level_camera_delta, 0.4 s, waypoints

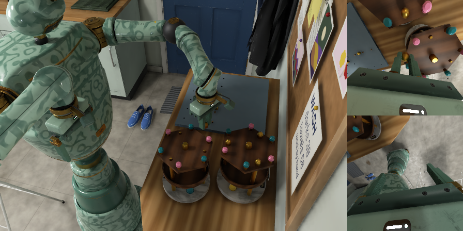R -291 597 502, 0 100 0, -41 0 -91, 110. L 74 739 684, 0 100 1, -73 0 -69, 19. Base. Camera 1016, -4 71 70, 100 5 0

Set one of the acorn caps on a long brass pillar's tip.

R500500500500500500500 L494509423500515500482 B500500500
